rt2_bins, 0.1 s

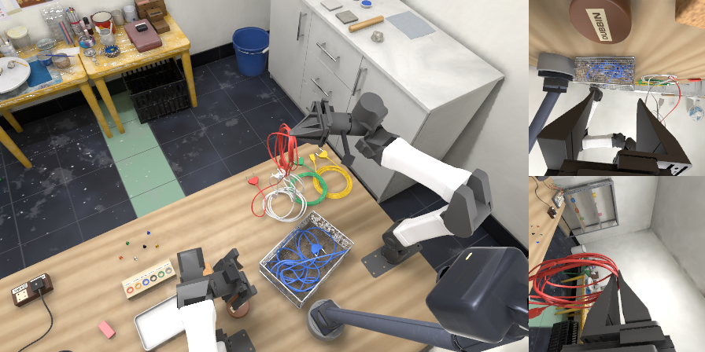R 347 -76 395, 43 89 12, -4 -11 99, 5. L 178 151 103, 1 -85 -53, 100 -4 8, 71. Camera -99 274 1039, 48 -30 -83, -50 -87 2

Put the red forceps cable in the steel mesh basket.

0 107 125 130 132 124 125 241 128 128 128 128 128 128 14
